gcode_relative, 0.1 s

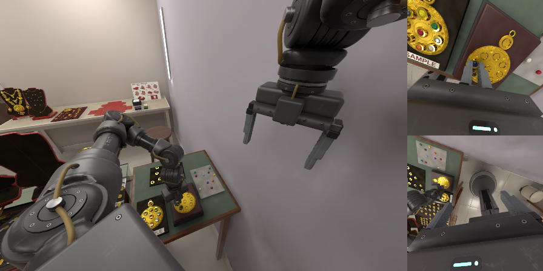R 377 72 539, 0 0 -100, 0 -100 0, 110. L 326 385 70, 0 1 -100, 96 -28 0, 13. Base. Camera 116 53 717, 65 52 -56, 62 -78 0

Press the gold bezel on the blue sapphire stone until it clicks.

T2 G91 G1 X0.2 Y0.0 Z8.0
